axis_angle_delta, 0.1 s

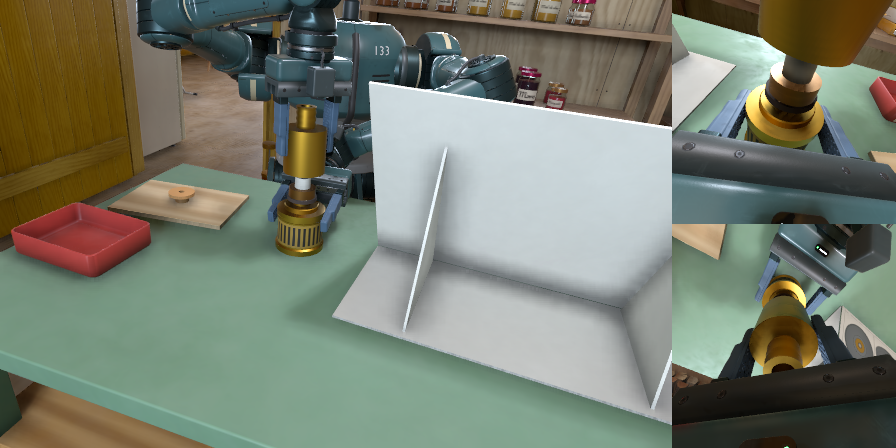R 514 -128 167, 0 0 -100, -37 93 0, 62. L 523 -132 52, 90 -36 -24, -37 -93 0, 74. Base. Camera 1154 -183 364, -88 15 -45, 13 99 9

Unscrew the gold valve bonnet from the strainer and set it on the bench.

right position: 0.6 -0.6 1.9; rotation: 0.00 0.01 -1.00 8.6; gripper: 5.3
left position: 0.0 0.0 0.0; rotation: -0.44 0.90 -0.03 0.2; gripper: 6.3
base: 0.0 0.0 0.0
